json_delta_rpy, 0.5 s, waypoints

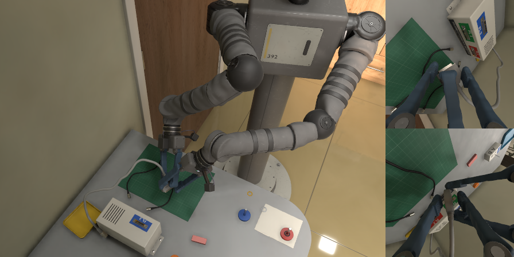R 523 -357 100, 76 6 -65, 43 71 57, 35. L 539 -351 103, 22 -61 -76, 25 -72 65, 52. Camera 1095 -202 1154, -61 -8 -79, -14 99 1

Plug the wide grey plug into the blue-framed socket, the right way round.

{"right": {"position": {"x": 0.7, "y": -0.2, "z": -0.7}, "rotation": {"roll": -0.1, "pitch": 0.0, "yaw": 0.0}, "grip": 0.00}, "left": {"position": {"x": 0.1, "y": 0.1, "z": 0.2}, "rotation": {"roll": -0.2, "pitch": 0.0, "yaw": 0.0}, "grip": 0.29}}
